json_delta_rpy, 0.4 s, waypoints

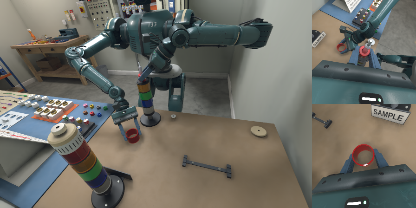R 533 83 29, 52 53 -67, 70 -71 -2, 55. L 390 106 248, 24 -71 -67, -95 -32 0, 27. Base. Camera 856 391 500, -71 -37 -60, -37 92 -13

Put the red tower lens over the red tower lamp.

{"right": {"position": {"x": -47.9, "y": -29.3, "z": 108.1}, "rotation": {"roll": 0.1, "pitch": -0.2, "yaw": 4.2}, "grip": 0.47}, "left": {"position": {"x": -0.2, "y": -0.1, "z": -0.7}, "grip": 0.42}, "base": {"forward": -0.2, "left": 0.0, "turn_left": 0.0}}
